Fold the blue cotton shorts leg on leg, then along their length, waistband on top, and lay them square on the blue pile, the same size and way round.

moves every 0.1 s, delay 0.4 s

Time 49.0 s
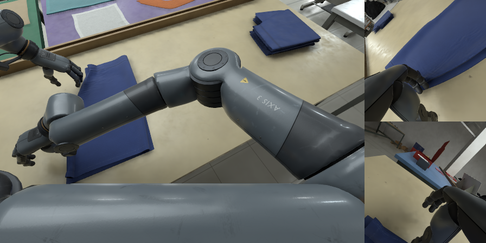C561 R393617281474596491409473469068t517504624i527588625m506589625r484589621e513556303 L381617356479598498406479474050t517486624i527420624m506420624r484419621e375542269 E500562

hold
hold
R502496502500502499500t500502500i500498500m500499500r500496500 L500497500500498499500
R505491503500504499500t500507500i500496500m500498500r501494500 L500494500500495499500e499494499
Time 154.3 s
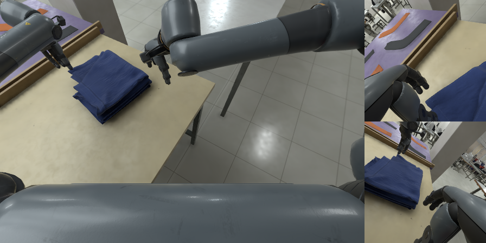C561 R478592346500600500443500582082t516497624i528595625m506596625r483596621e582532308 L372615382519597483571474434051t517487624i527420625m506420625r484419621e383558282 E500562

L500488500t500510500i501491500m500491500r499491500
L500494500r499491500
hold
hold
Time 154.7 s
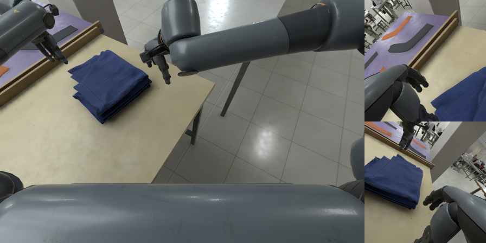C561 R478591346500600500443500582082t516497624i528595625m506596625r483596621e582532308 L371607382519597482571474434061t516492624i527414625m506414625r484414621e383554282 E500562

hold
hold
hold
R502498499500501500500t500498500i500502500m500502500r500502500 L499495496501502500500t501502500i500498500m500497500r500498500
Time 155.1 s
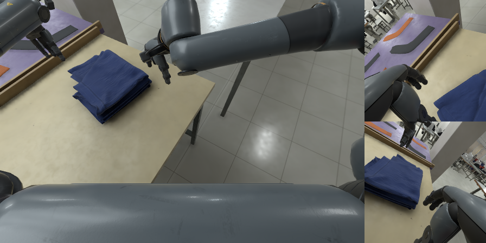C561 R478591346500600500443500582082t516497624i528595625m506596625r483596621e582532308 L371604382519597483571475434080t516502624i528406625m506406625r483405621e383553282 E500562

R504496498t500497500i500504500m500503500r500504500 L498489491501504501500t501503500i500496500m500496500r500497500
R505494498500501500500 L496484485501505501500m500496500r500497500
R506493497500502500500t500497500i500503500m500503500r500503500 L496481482502507501500t500502500i500497500m500497500r500497500
R507492497500502500500r500502500 L495480479503508501500t500502500i500498500m500497500r500497500
R508492497500502500500t501497499i500502500m500503499r500503500 L494479477503509501500t500503500i500498500m500497500r500497500
R509491497500502500500i500502500m500502500 L494478474502509501500t500503500i500498500r500497500
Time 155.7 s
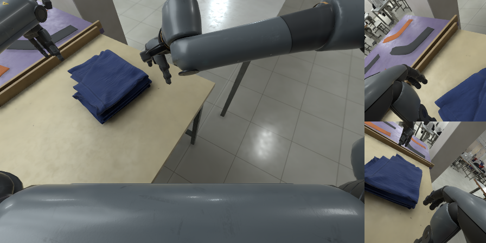C561 R479590345500600500444500583086t516495624i528598625m506598625r483598621e582531308 L371602380517597483569476432084t517504624i528403625m506403625r483403621e381552279 E500562

R510490497500503500500t500497499i500502500m500503500r500503500 L495479471502510501500i500498500m500498500r500497500
R510490497500503500500i500502500 L495480468503510501500t500502500i500498500m500497500r500497500
R510490497500503499500t500499500 L495481466503510501500i500498500
R510490496500502499500t500498500i500501500m500502500r500502500 L496482465503510501500t500503499i500498499m500497500r500497500
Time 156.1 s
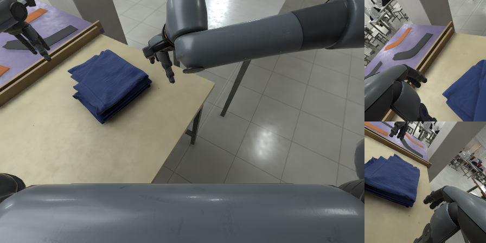C561 R482587345499600500446500584092t516492623i529601625m506601625r483601621e585530306 L368593371513598485561480423091t517507624i528400625m506399625r483400621e375545268 E500562

R510491497500502500500t500499500r500501500 L497484465503510502500i500497499m500497500
R510491497500503500500t500498500i500504499m500503500r500503500 L497487466502510502500t500503499r500497500
R509491498 L497489467502509501500
R507492498500502500500 L497491469502508500500e518470473
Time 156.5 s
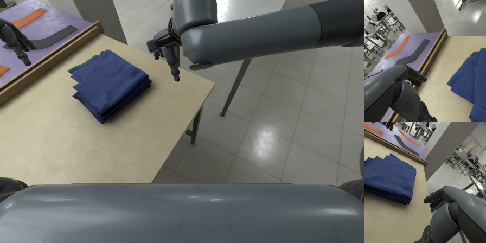C561 R486583343500600500450500586096t517490623i529603625m506604625r482604621e589527304 L366585358509599488549485414096t517510623i529397625m506396625r482396621e372531251 E500562

R506494498500502500500 L497493472502507501500
R505495498 L498495476501506501500
R504496499500501500500 L499496481501504500500
R503497500 L499498490500502500500
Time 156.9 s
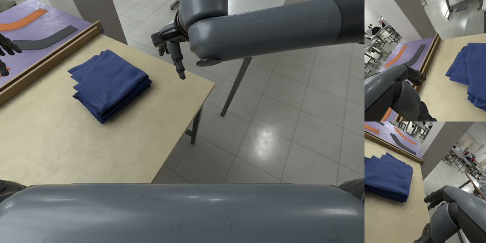C561 R490579342500600500453500588096t517487622i529605624m506606625r482607621e592525301 L365579343504600491535490407096t517513622i529394624m506394625r482393621e379510236 E500562

hold
hold
L500500501500500500500
hold
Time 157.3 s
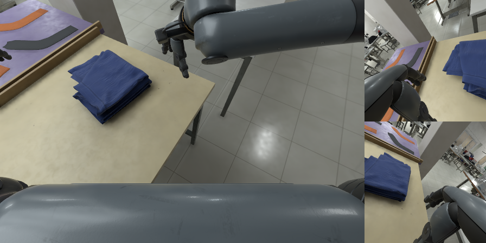C561 R493577341500600500455500589096t517487622i529605624m506607625r482607621e594524300 L364577332502600494527493404096t517513622i529394624m506394625r482393621e386502227 E500562

hold
hold
hold
hold
